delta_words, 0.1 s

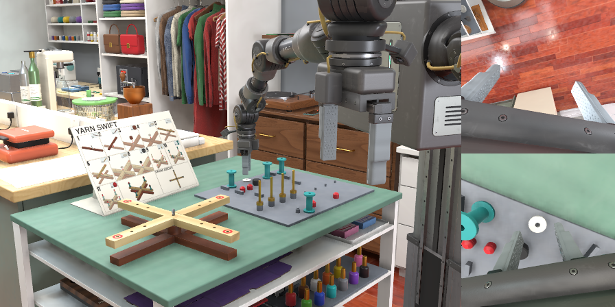R 52 546 1966, 0 100 0, 18 0 98, 48. L 149 179 674, 0 100 0, 30 0 -95, 110. Base. Camera 600, 0 24 97, 100 1 0

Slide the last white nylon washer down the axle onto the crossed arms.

R right 1 down 4 near 1 tipaway 0 L right 0 B500500500
